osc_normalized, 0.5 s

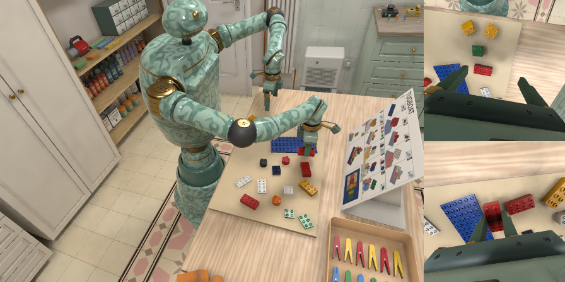R 569 -86 67, 0 0 -100, 13 -99 0, 30. L 381 133 132, 0 0 -100, 11 99 0, 110. Base. Camera 559 -859 834, -34 65 -68, 93 36 -13

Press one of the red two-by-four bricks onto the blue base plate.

[-0.050, 0.389, -0.071, 0.004, -0.005, 0.122, 0.63, 0.000, 0.000, 0.000, 0.000, 0.000, 0.000, -1.00, 0.000, 0.000, 0.000]
